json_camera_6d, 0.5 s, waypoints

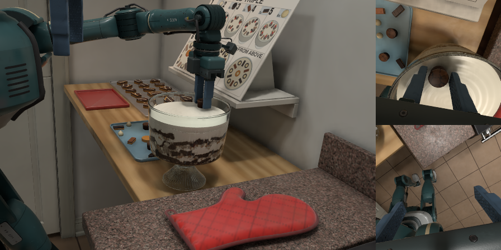R -177 -127 574, -7 93 35, 10 36 -93, 110. L 39 -61 989, -6 94 35, 43 34 -84, 36. Camera 487, 7 -94 -35
{"right": {"position": [-0.177, -0.127, 0.574], "rotation": [0.992, 0.028, 0.120, 0.102, 0.360, -0.927], "gripper": 0.110}, "left": {"position": [0.039, -0.061, 0.989], "rotation": [0.902, -0.096, 0.421, 0.428, 0.340, -0.837], "gripper": 0.036}}

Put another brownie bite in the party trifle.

{"right": {"position": [-0.177, -0.128, 0.574], "rotation": [0.992, 0.028, 0.120, 0.102, 0.353, -0.930], "gripper": 0.110}, "left": {"position": [0.031, -0.104, 0.991], "rotation": [0.901, -0.098, 0.422, 0.429, 0.341, -0.837], "gripper": 0.036}}
